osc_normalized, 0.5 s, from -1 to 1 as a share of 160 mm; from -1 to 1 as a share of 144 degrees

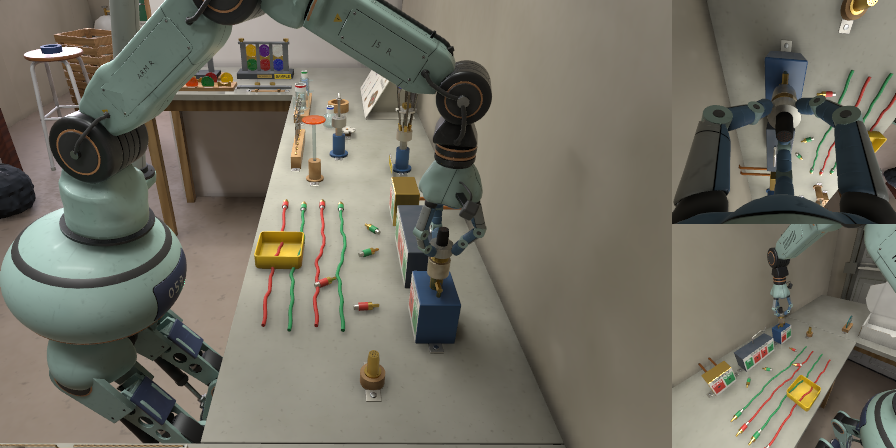R 563 -70 179, 0 0 -100, -94 33 0, 31, tips 0 -23 145, 20 11 145, -21 12 146. Camera 459 -748 618, -9 85 -52, 99 11 0

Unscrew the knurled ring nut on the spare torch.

[-0.001, 0.000, 0.006, 0.001, -0.001, -0.106, 0.40, 0.000, -0.122, 0.036, 0.153, 0.074, 0.061, -0.164, 0.094, 0.070]
